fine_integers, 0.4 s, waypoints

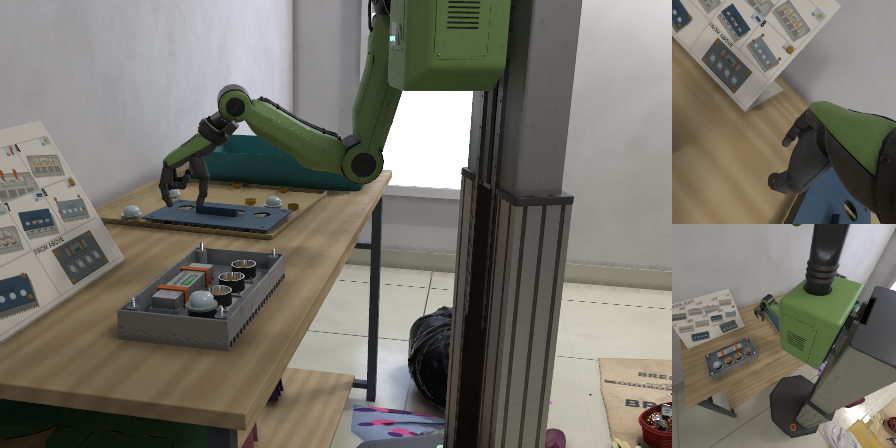R 509 -189 96, 0 0 -100, 99 -12 0, 28, tips 15 17 124, 15 76 125, 6 43 74, -10 40 66. Base. Camera 487 1226 461, -19 -94 -28, -98 20 2
50873,-18917,9623,23461,20847,-47,2772,1505,1722,12435,1534,7642,12548,599,4346,7380,-985,4024,6584,0,0,0

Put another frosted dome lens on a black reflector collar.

54504,-34256,8017,27042,15365,-920,2887,1510,1588,12436,1532,7679,12548,576,4349,7390,-983,4024,6595,0,0,3
